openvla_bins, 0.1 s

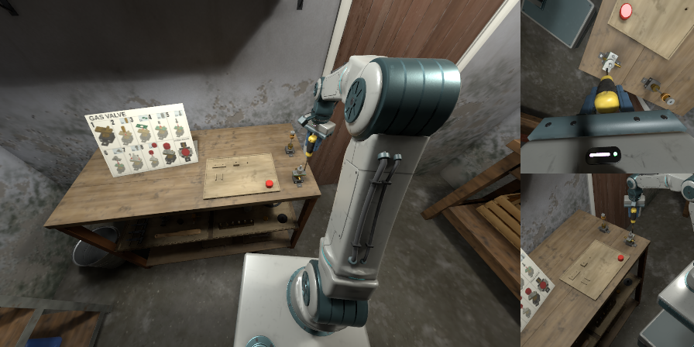R 211 -115 709, 0 65 76, -63 -59 50, 32. Camera 691, 0 -64 -77

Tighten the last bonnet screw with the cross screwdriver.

128 129 127 129 156 161 54
